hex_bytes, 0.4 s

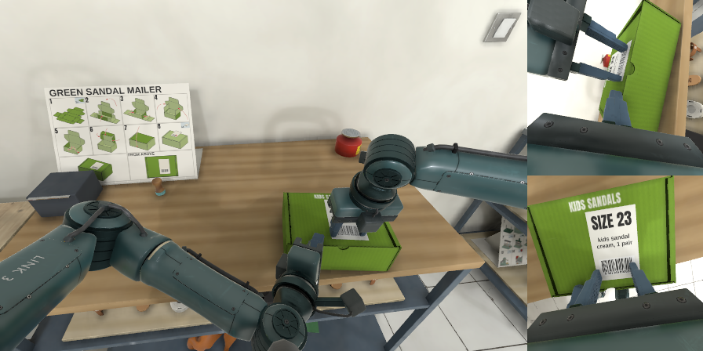R 176 397 328, -1 98 22, 100 0 4, 50. L 109 400 303, 43 20 88, 1 97 -23, 0. Base. Head 4 38. Camera 496, 0 61 79, 100 0 0

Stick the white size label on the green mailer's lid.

9327FE8388008008008B7800800800800800800FF4800800800800800
